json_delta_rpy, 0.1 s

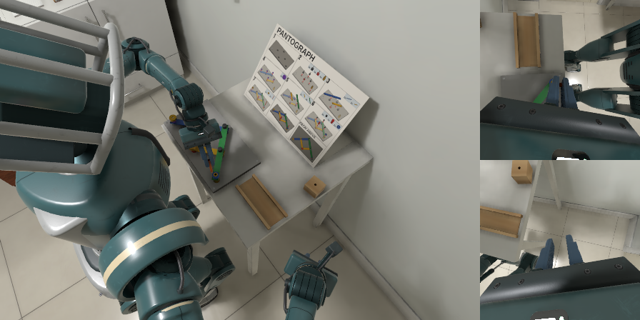R 343 -366 115, 46 20 -87, 42 -91 1, 24. L 275 30 146, -12 -48 -87, -97 25 0, 6. Base. Camera 119 -406 928, 26 43 -87, 82 -57 -4

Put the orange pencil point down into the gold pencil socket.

{"left": {"position": {"x": 2.5, "y": -0.3, "z": -1.0}}}
